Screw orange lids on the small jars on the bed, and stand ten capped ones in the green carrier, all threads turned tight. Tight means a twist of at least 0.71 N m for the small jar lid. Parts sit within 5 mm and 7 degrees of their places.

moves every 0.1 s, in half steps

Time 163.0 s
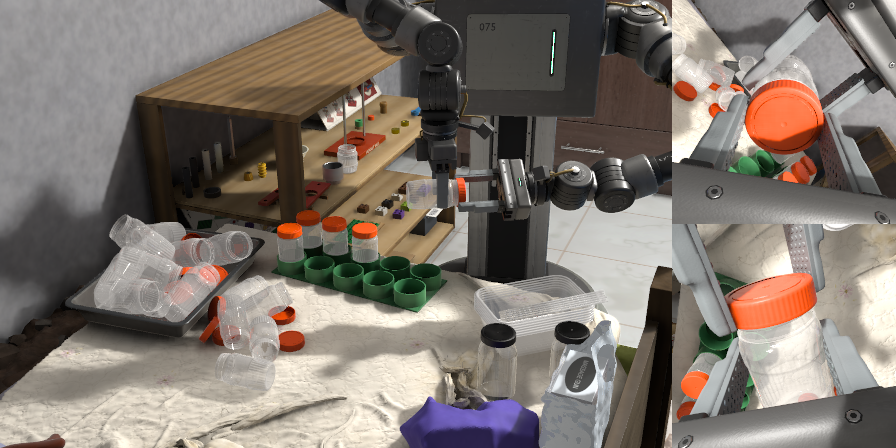C525 R543662619501600500503500400053e499563652 L551659619400500496496452588054e680638618

L496498500386502497500
L496498500384502496500
L496500500385500496500e487476488
L496500500387500495500
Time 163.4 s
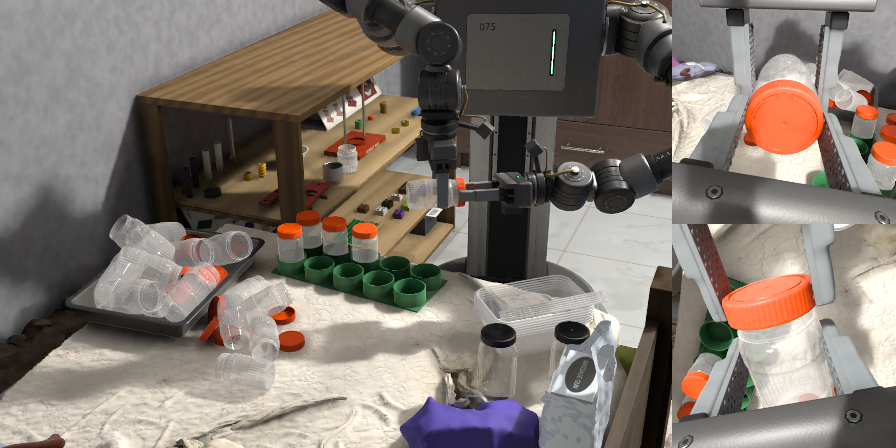C525 R544662619501600500502500400053e499563652 L551659619400500496496530595054e678634616

L496500500385500496500e483474489
L496500500385502496500
L496500502385500496500
L498500501396500495500e484474490
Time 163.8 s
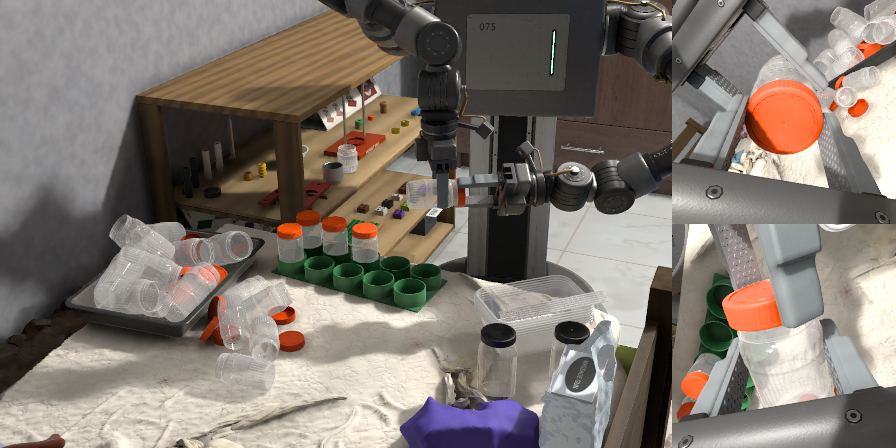C525 R544662619502600500503500400053e499563653 L551659619400499496497590544054e676630614

L498500501414500494500
L496500500440500497500
L496500500470500498500
hold
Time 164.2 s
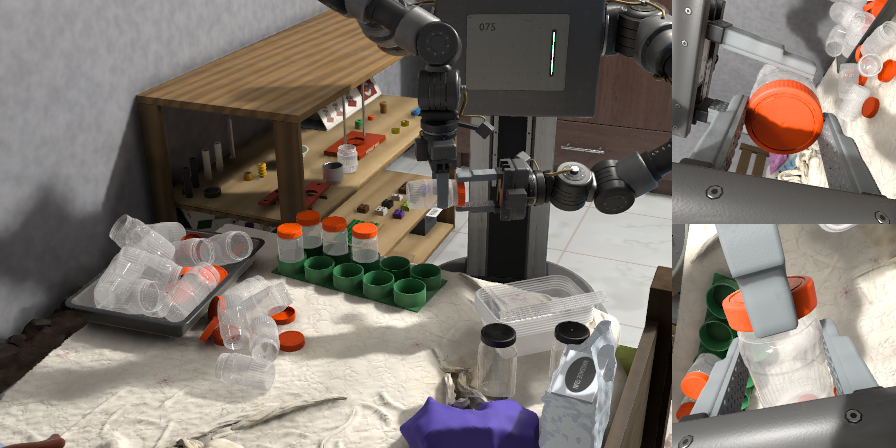C525 R544662619502600500503500400053e499563653 L551658619400499496499599510054e674627613

hold
hold
L498500501500500500522
hold
hold
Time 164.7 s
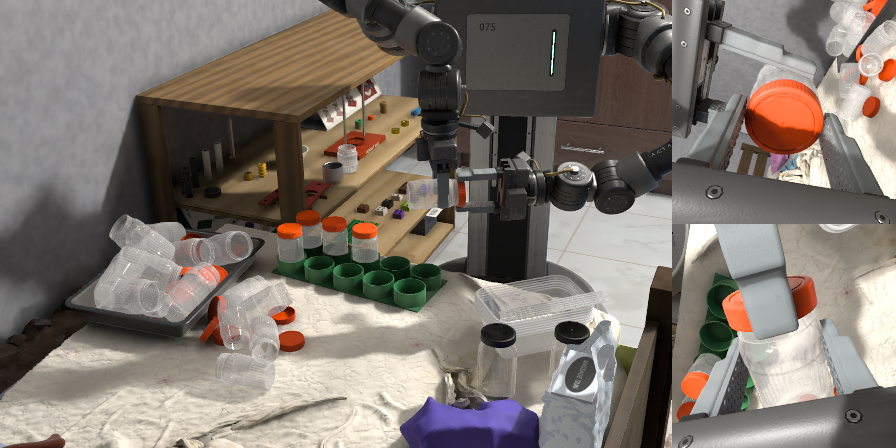C525 R544662619502600500503500400053e499563653 L551658619400499496499599510064e674628613

hold
L498502501
hold
R498500501 L505500502
R496500500 L517500503
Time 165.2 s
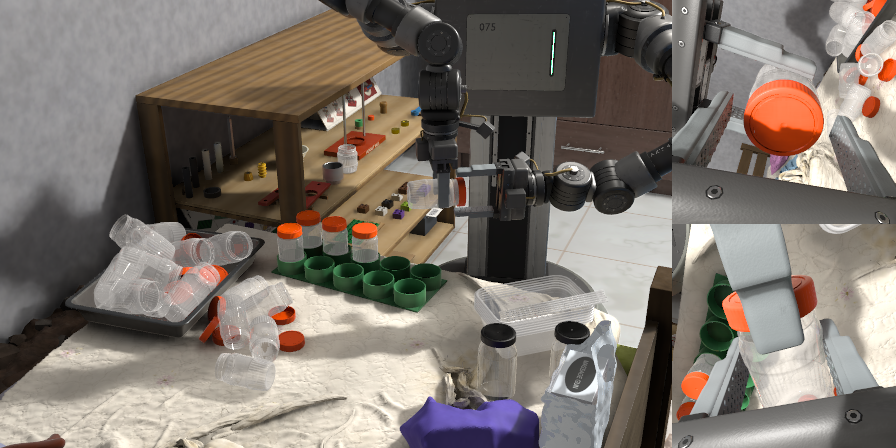C525 R544662619502600500503500400053e499563653 L551659619400499496499599510076e674628613

R493500499 L532500502
R493500499 L543500501
R491500500 L545500500
R491500500 L537500501e531490504
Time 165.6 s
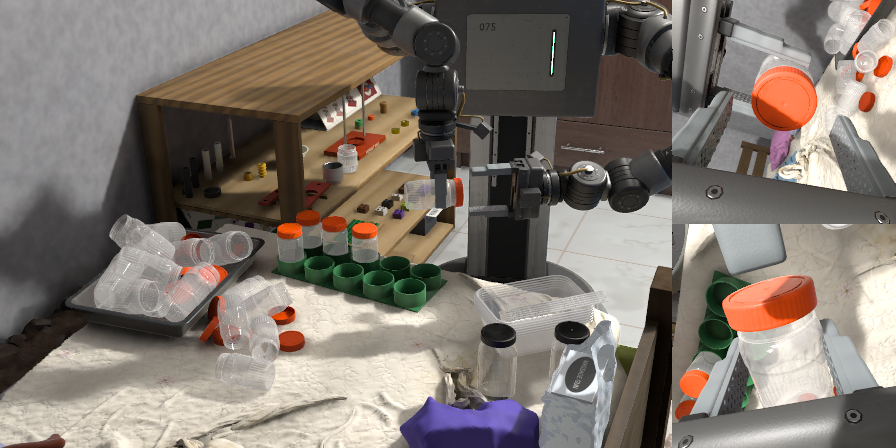C525 R542662619502600500503500400053e498563653 L559659619400500496499599510076e681627614

R493498499500514500500 L523500502513502500500
R497498499500538500500 L510498502538502501500
R500500500500564500500 L502498499568500501500
R500500500503588501500 L500500500591500503500e507512505
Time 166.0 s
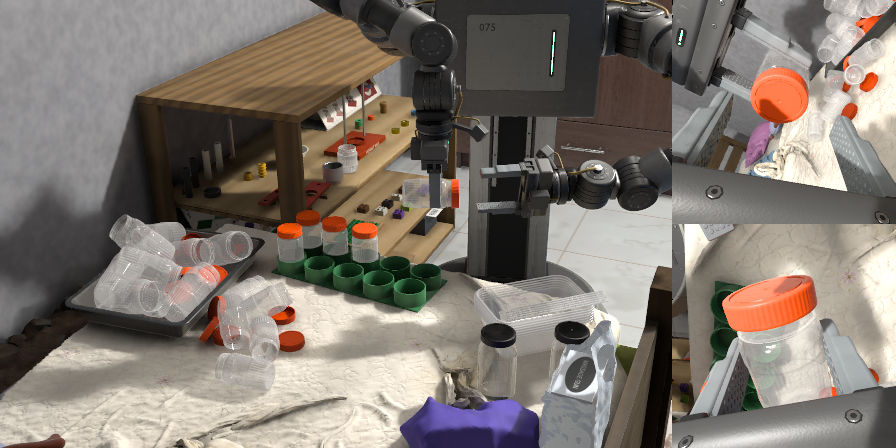C525 R541662619502600500485500401053e496565653 L562658620400500497499596528076e685627615

R500500500503600501500 L500500500603500504500
R500500500503604501500 L500500500607500504500e508516507
R500500500502606499500 L500500500610500504500
R500498500502608499500e493512499 L500500500610500504500e507512505
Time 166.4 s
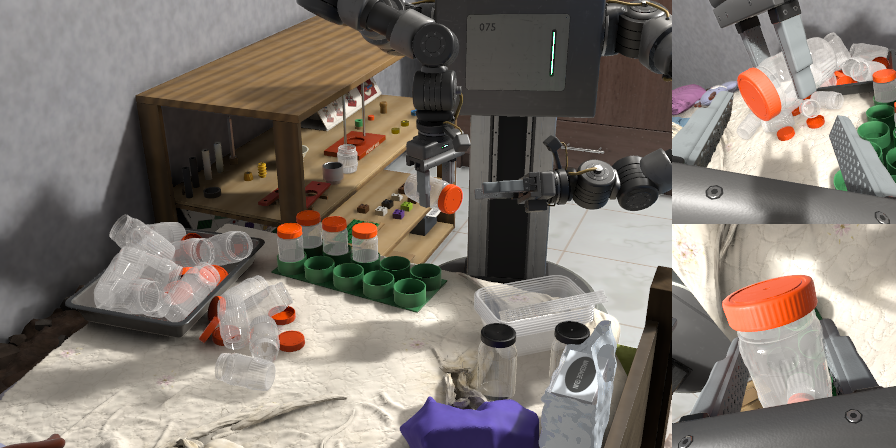C525 R542662618502600500418502442053e494568652 L562658619400500496497543590076e687630617

R498500501503608501500 L500500500609500503500
R501500502501606502500 L500498500609500503500
R500500500501606502500 L500500500610500504500e508514507
R500500500503604501500 L501500502608500505500
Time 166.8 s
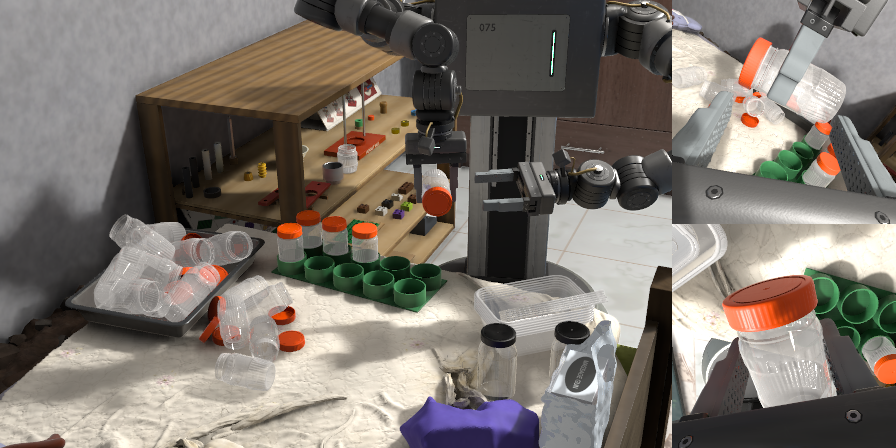C525 R541662619501600500401501516053e493571651 L562659619400500496496466594076e689633618

R500500500502606499500 L501500502608500505500e505512506
R500500500502608499500e498502501 L500500500610500504500
R500498500503606501500e504488503 L500498500607500504500
R501500502503604501500 L500500500607502504500
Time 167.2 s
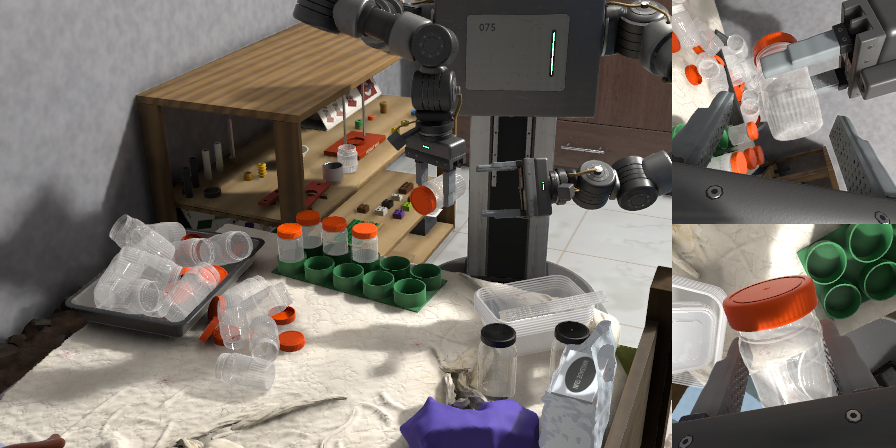C525 R541662619502600500440501580053e493572651 L562659619400500496498410543076e690635619

R500500500503596501500 L500500500600500503500
R500500500502582499500e496508500 L500502500584500502500
R500500500500556500500 L500500500557500502500
R501500502500526500500 L500498500526500502500
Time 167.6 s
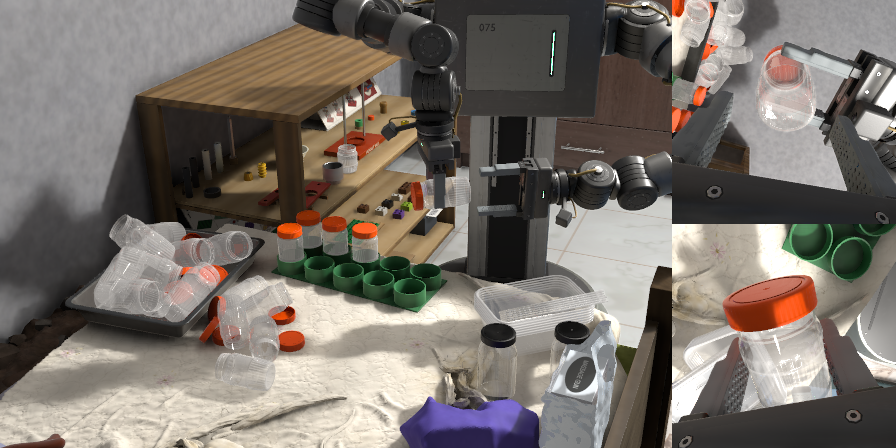C525 R541662619502600500493500600053e492573651 L562659619400500496500401485076e691639621

R500500500500508500500 L500498500
hold
hold
R505498502 L494500501
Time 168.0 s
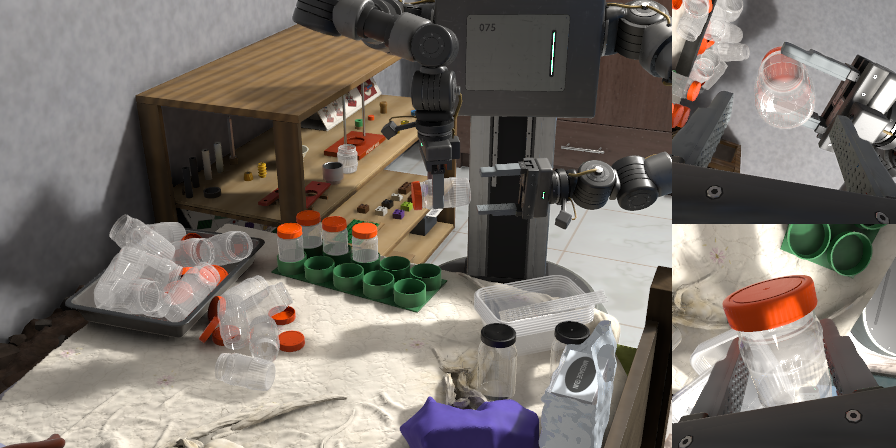C525 R541662618502600500497500600053e492574651 L562659619400500496501402482076e691639621

R514498502 L487500500
R525500501499500503500e530486489 L475500499e475498490
R534502501500502504500e544476489 L468500498
R541500501e547480487 L462500499
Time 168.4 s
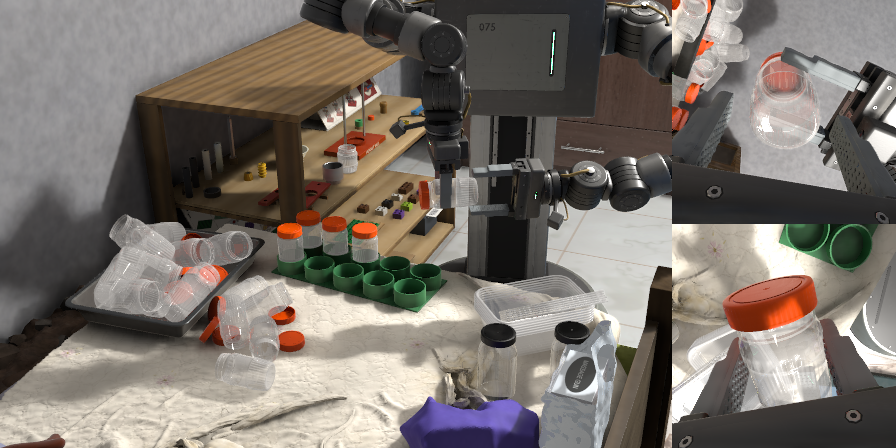C525 R546662619500600500497500600053e497571649 L557659619400500496501402482076e687639620

R541498501499502503500 L463500499
R530498501 L470498499
R519500502501500502500 L483500502500500500460
L494500501500500500460
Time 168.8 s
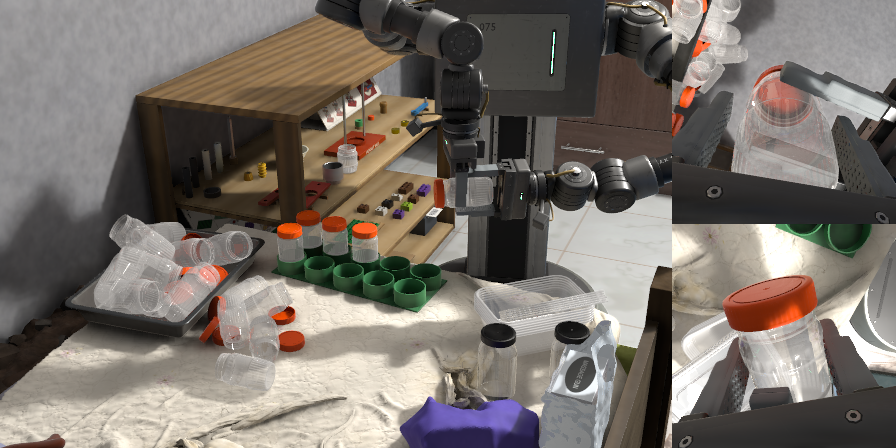C525 R552662619499600500498500600053e504570647 L551659619400500496501402482072e681640619

R504500500 L496500500500500500460
L497500499500500500460
L498500501502500499490
L498500501502500499490
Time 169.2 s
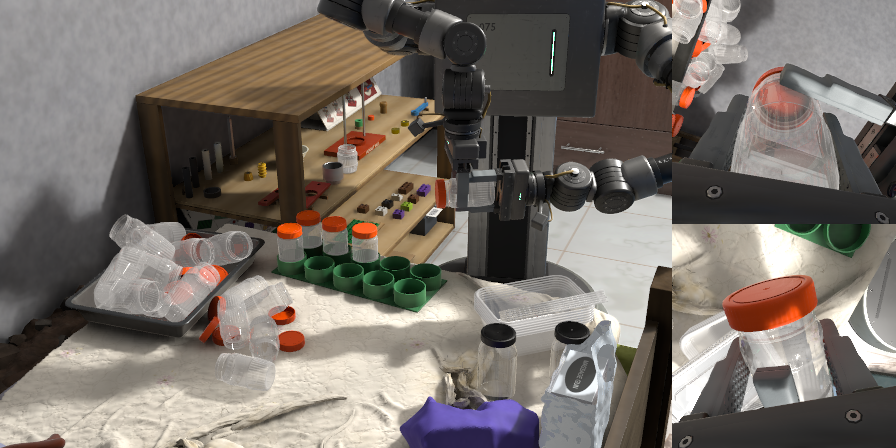C525 R553662619498600500498500600052e504570647 L551659619400500496501402482054e681640619

L498500501500500500490
L498500501
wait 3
R501500502500500500519
hold
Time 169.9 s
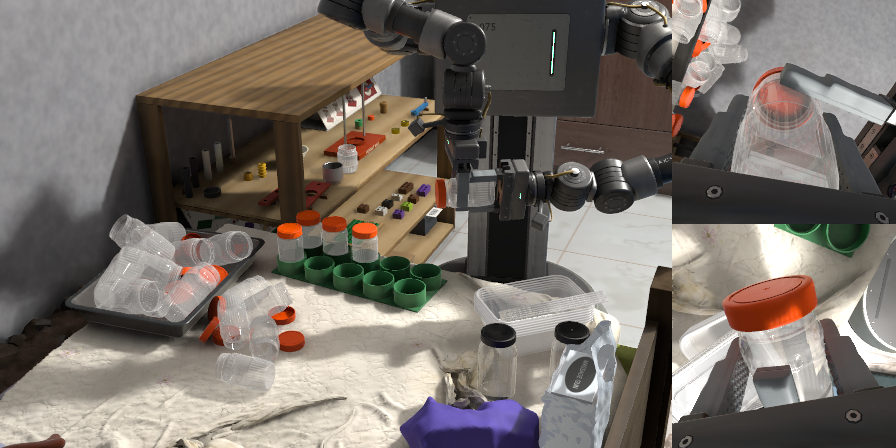C525 R553662619498600500498500600053e504570647 L551659619400499496501402482054e681640619

hold
hold
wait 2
R496494500
R488484499
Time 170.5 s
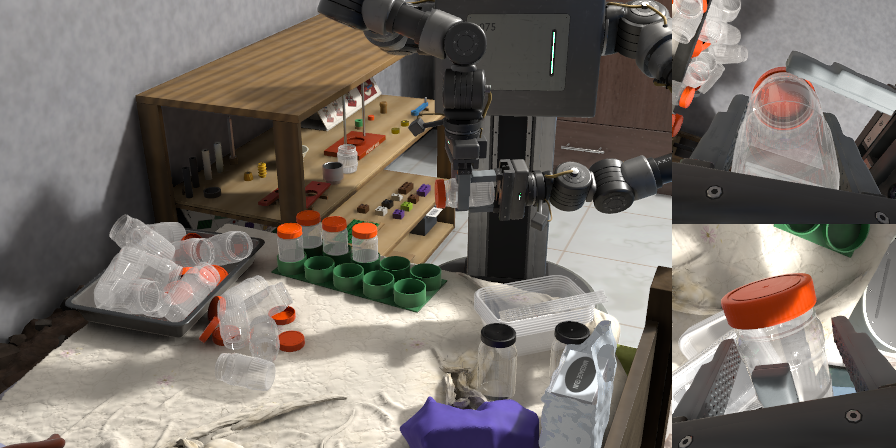C525 R553662619498600500498500600072e504570647 L551659619400500496501402482054e680640619

R477474498499500498500
R465464498499500494500
R459462499500498487500
R462468499501496479500
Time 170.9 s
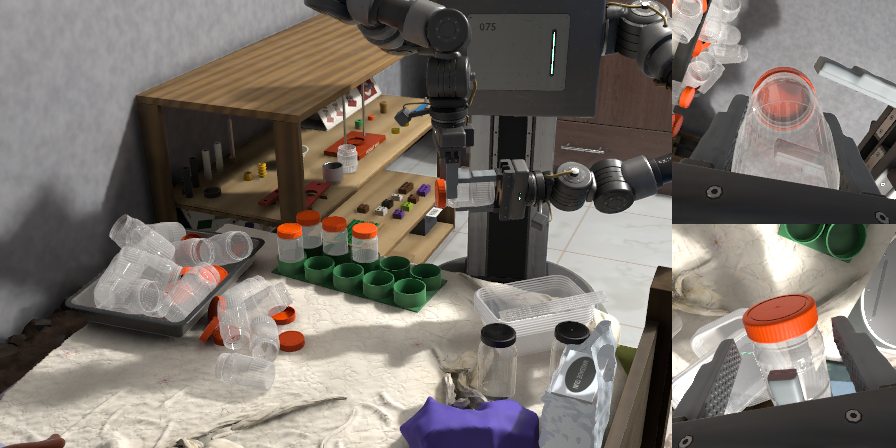C525 R546655619503600500497500600072e496567652 L551659619400499496501402482054e680640619

R468482498500494473500
R477494498501492466500
R482504500501492462500
R482506500500492460500
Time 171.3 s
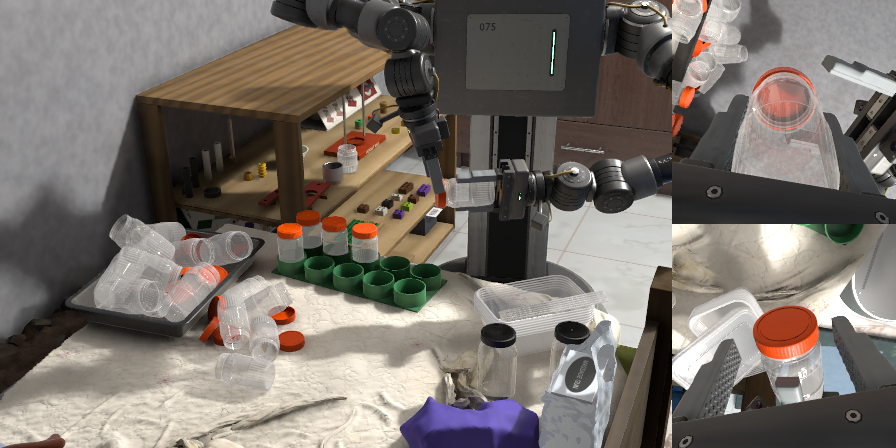C525 R541653618522597501493501600072e479573660 L551659619400500496501402482054e680640619

R482504500498492461500
R482502500497492459500e433546545
R484502499497494459500
R482502500498494461500
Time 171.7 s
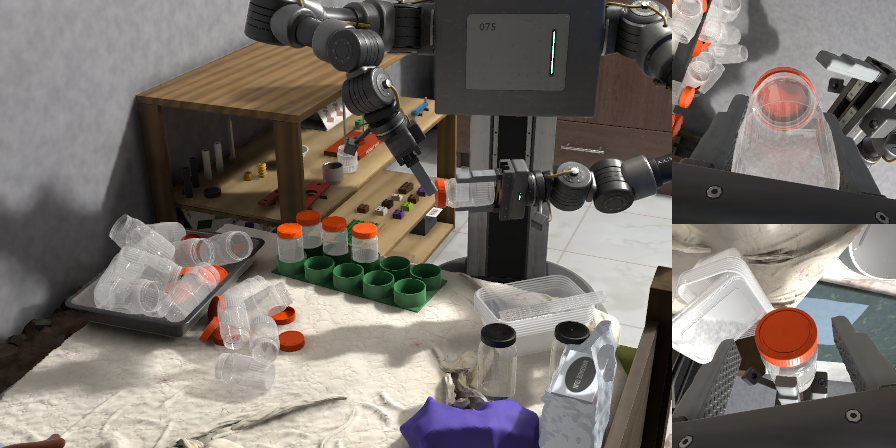C525 R538654618549587502488505599072e465583669 L551659619400500496501402482054e680640619

R482502500496494462500
R481502498495494460500
R479500499495494460500
R479500499495494460500
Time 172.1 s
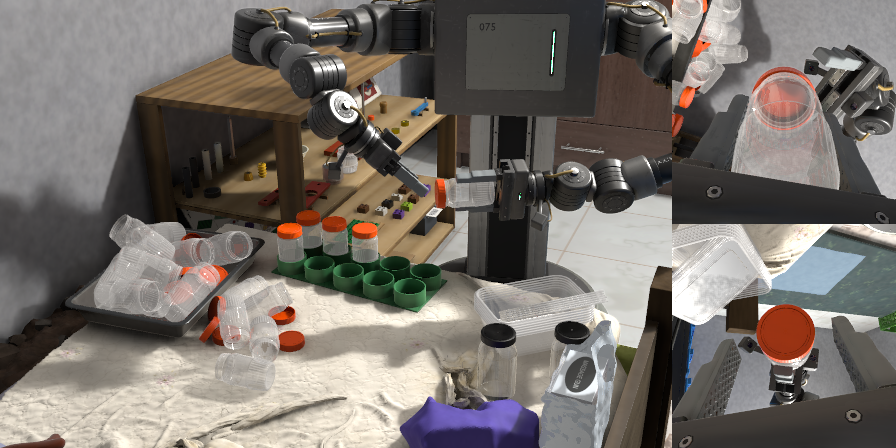C525 R533654618574567503485512598072e456594676 L551659619400500496501402482054e680640619

R484500499495496460504
R491502500495496460500
R498504501493496461500
R507508501493496461500
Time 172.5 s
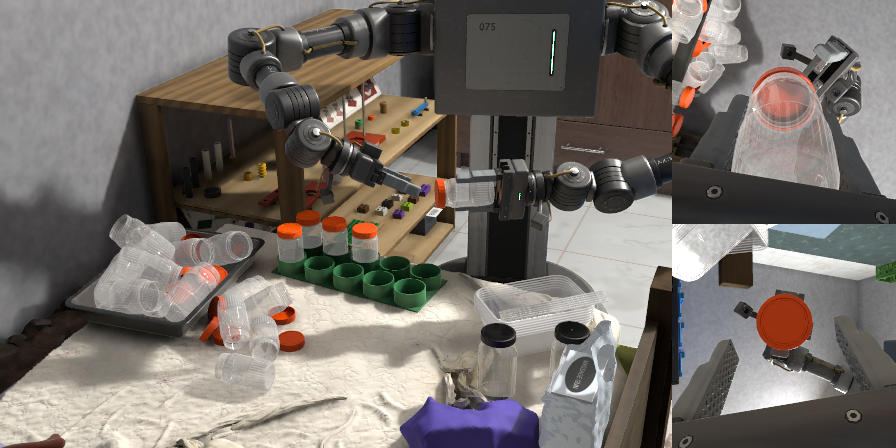C525 R531655618590543503486520597076e452606681 L551659619400500496501402482054e680640619

R514510502495498460500
R518510500495498460500
R519510502493500461500
R519510502493500465500
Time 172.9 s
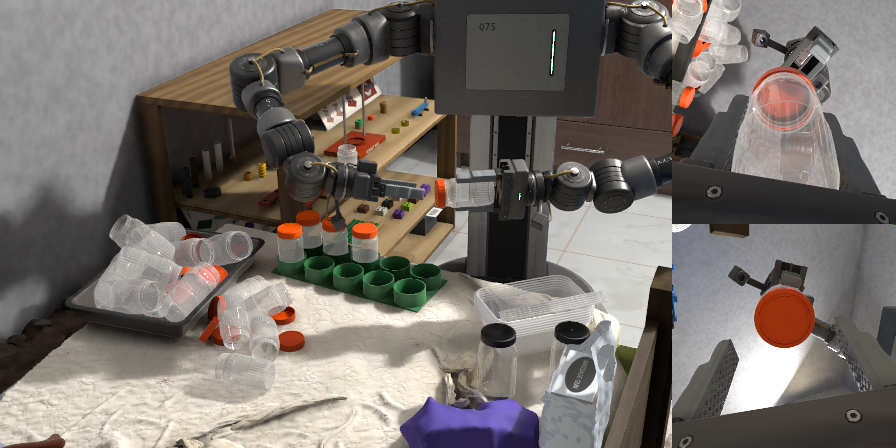C525 R534657618599517504492527596076e453620682 L551659619400500496501402482054e680640619

R514508502494500471500
R509506500496500479500
R506504499498500487500
hold
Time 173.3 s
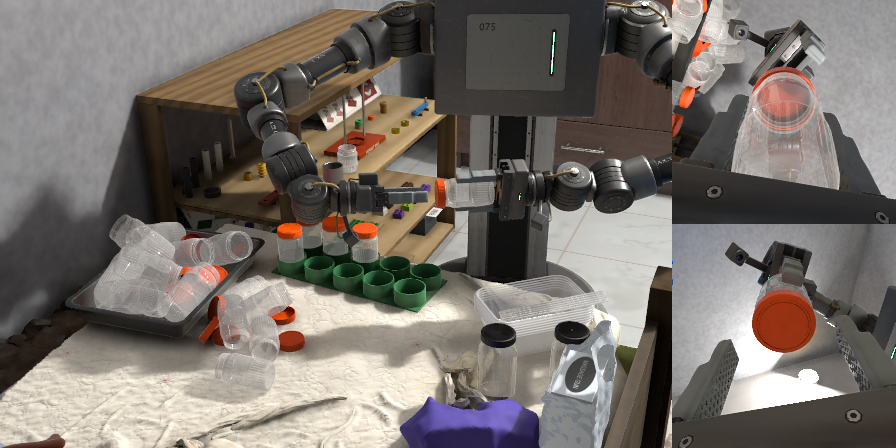C525 R536658618600501504496531595076e455630683 L551659619400500496501402482054e680640619

hold
hold
R507500501
R517500503
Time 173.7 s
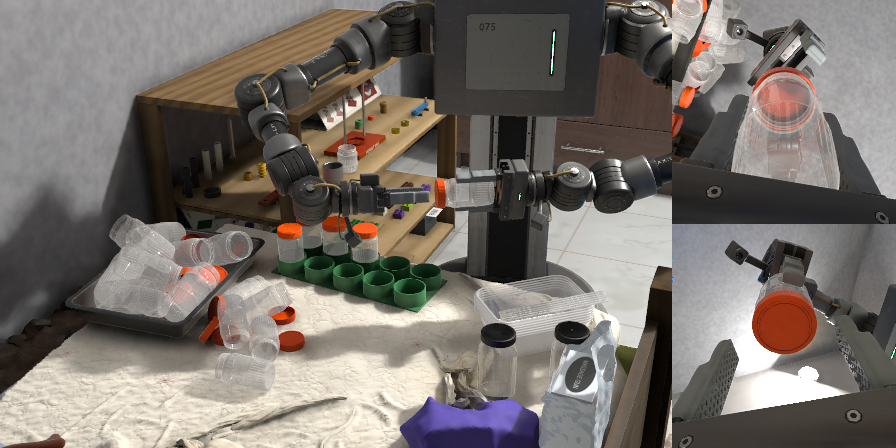C525 R537658618600500504496531595076e455630683 L551659619400500496501402482054e680640619

R530500502
R539500502
R535502502
R526500502
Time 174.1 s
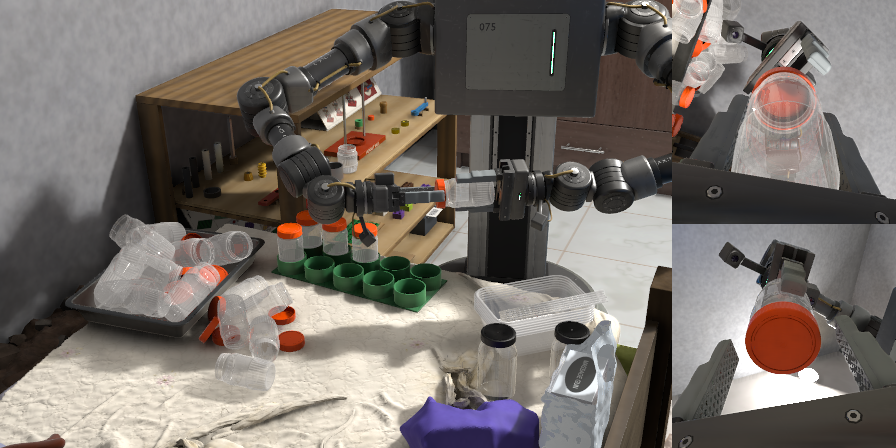C525 R544659619600501504496531595076e456632682 L551659619400500496501402482054e680640619

R512500501
hold
R500500500
R500500500500500500460
R500500500500500500460
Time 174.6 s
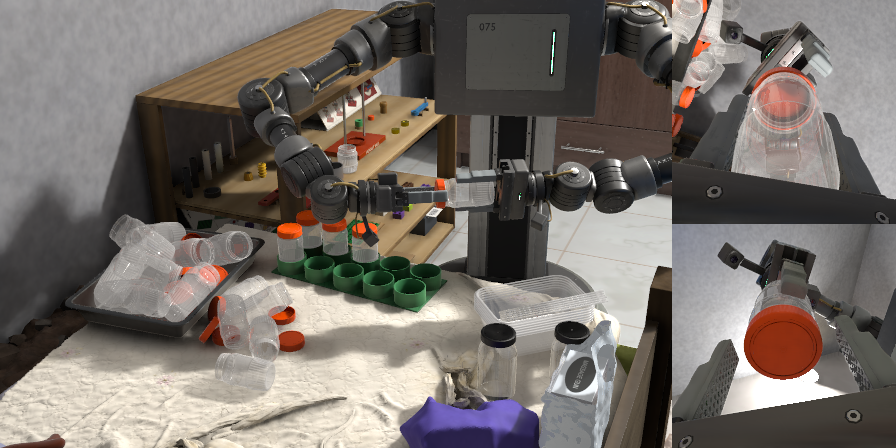C525 R545659619600501504496531595072e457632681 L551659619400500496501402482054e680640619

R500500500500500500460
R500500500500500500460
R500498500500500500490
R500498500500500500490
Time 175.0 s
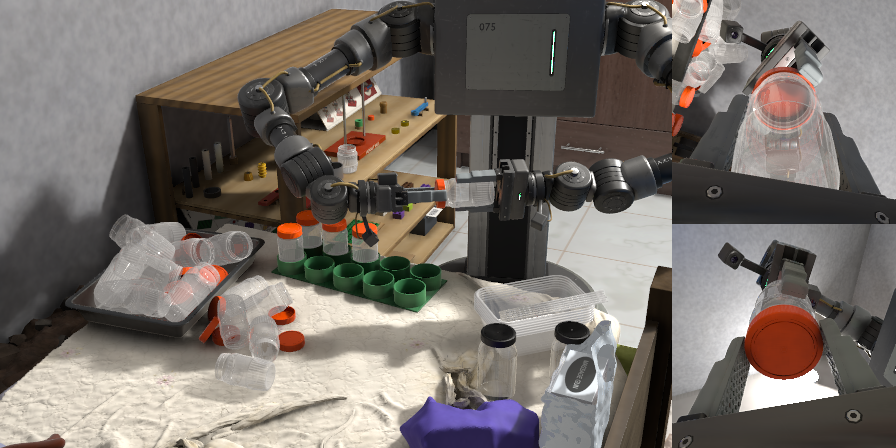C525 R545659619600501504496531595054e457632681 L551659619400500496501402482054e680640619

R500500500509500500490 L500500500486500498500
R500500500522500500500 L500500500461500498500
R501500502537500501500e500500500 L500500500431500497500e494484492
R500500500548500502500 L500500500409500497500
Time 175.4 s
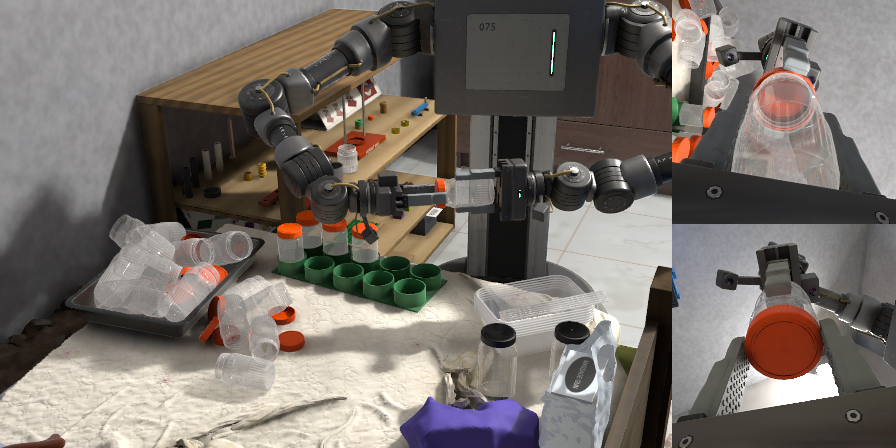C525 R545659619600500504496513599054e457633681 L551659619400500497500401517054e680639618

R500500500555500503500 L500500500397500496500e490478489
R500500500559500501500 L500500500393498496500
R500500500559500501500 L500498500390498496500e487474488
R500500500560500503500 L500500500390500496500
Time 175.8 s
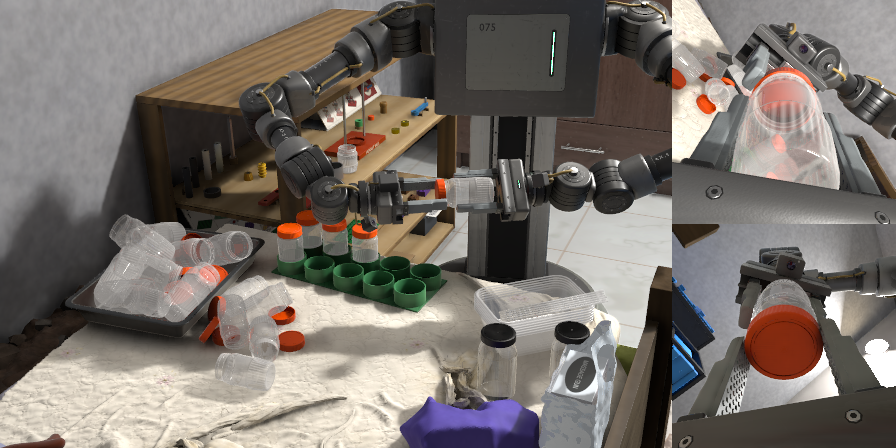C525 R545659619600500505496471596054e457635682 L551659619400499496497441581054e678635616

R500500500560502503500 L500498500390500496500
R500500500560502503500 L500500500392498495500e487478491
R500500500558500504500 L500498500392498495500
R499500498558500504500 L499500498390498496500e487476491
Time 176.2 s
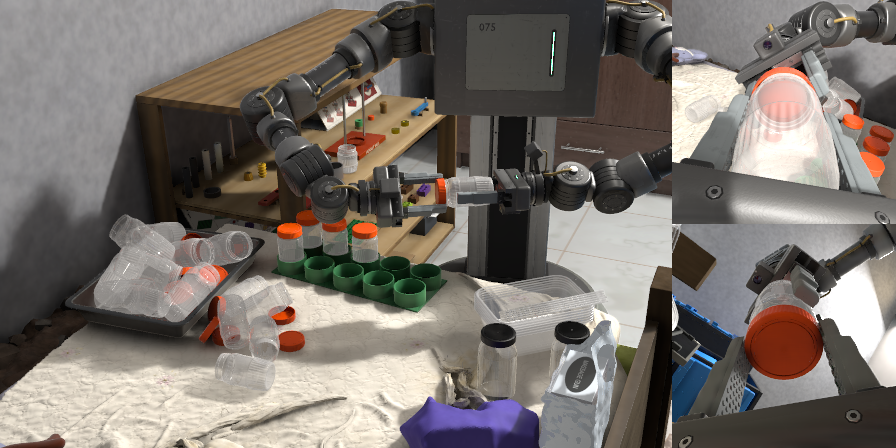C525 R545658619600500505497433575054e458637682 L550659619400500497497516599054e675630614

R500502500560502503500 L502500499390498496500
R500500500559502501500 L500500500391500497500e485478492
R500500500559502501500 L500498500391500497500
R498500501557500502500 L500498500391498497500e497496499
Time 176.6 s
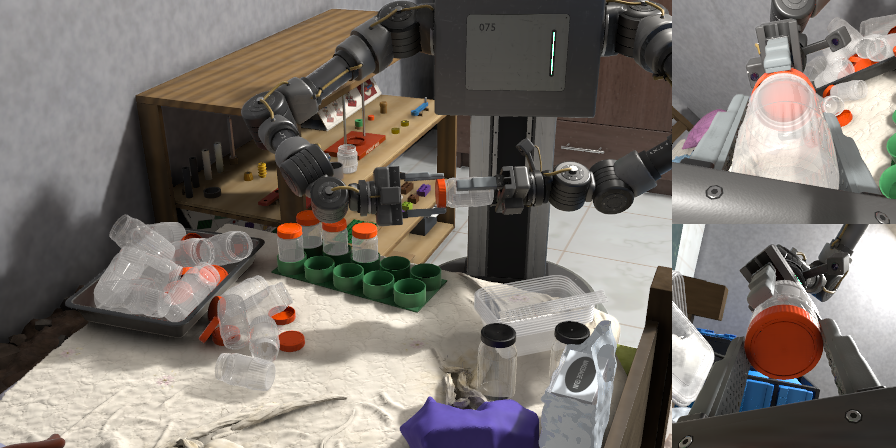C525 R546659619600500504498408540054e459640683 L550659619400500497498581558054e672626613

R500500500557500502500 L500500500391498497500
R500500500560500503500 L502500499391500497500
R500500500560500503500 L502500499390500496500e503502501
R498500501559500501500 L500500500390500496500
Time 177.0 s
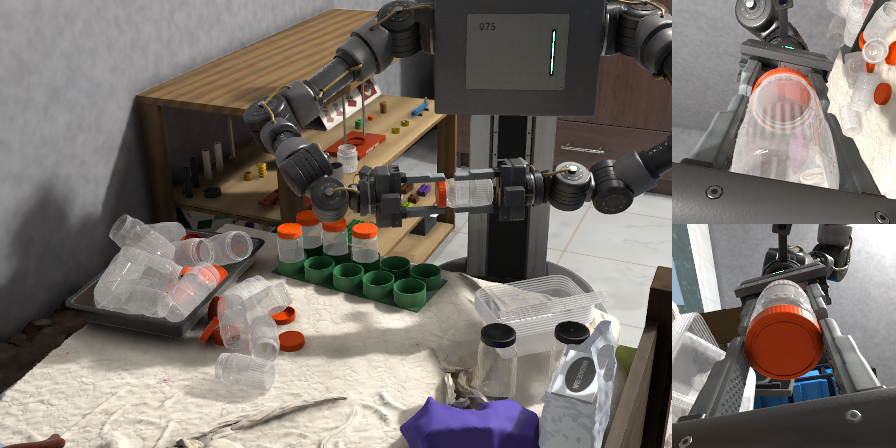C525 R546659619600500504500400499054e460642683 L550659619400500496501599484054e672626613

R500500500560500503500e502504499 L503500501390500496500e505508502
R500500500560500503500 L503498501390500496500
R498500501553500502500 L501500502402500496500
R498500501542500503500 L500500500419500496500e503502501
